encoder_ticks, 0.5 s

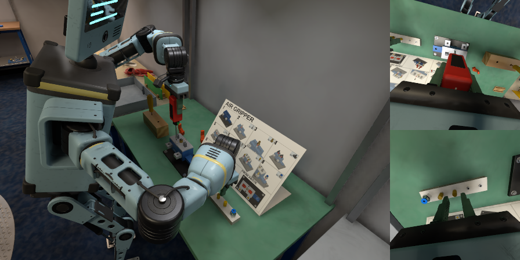R joints 95 66 -80 106 -97 88 -153, 459 -371 928, -1 1 -100, -22 98 1, 28. L joints 136 0 -91 89 116 -89 100, 379 -87 1134, 0 0 -100, -20 98 0, 42. Torso joints 455. Base. Camera 165 -822 1578, 31 75 -58, 93 -36 3
3126,2798,1140,3251,948,3047,303,28,3596,2045,1010,3064,3363,1037,3191,42,455,0,0,2048

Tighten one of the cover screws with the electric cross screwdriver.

3126,2798,1140,3251,948,3047,303,28,3581,2045,1000,3074,3349,1050,3195,32,455,0,0,2048
